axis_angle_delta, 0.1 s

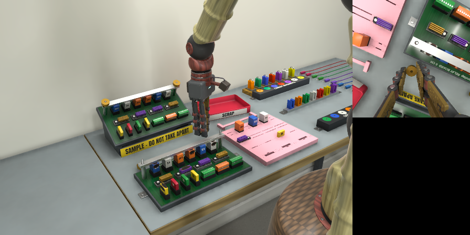R 586 -30 69, -1 -1 -100, -43 90 0, 24. Base. Camera -160 514 589, 77 -45 -46, -53 -84 -6

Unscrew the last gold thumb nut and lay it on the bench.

position: 0.3 0.1 -2.4; rotation: 0.00 -0.02 -1.00 21.5; gripper: 1.4
base: 0.0 0.0 0.0
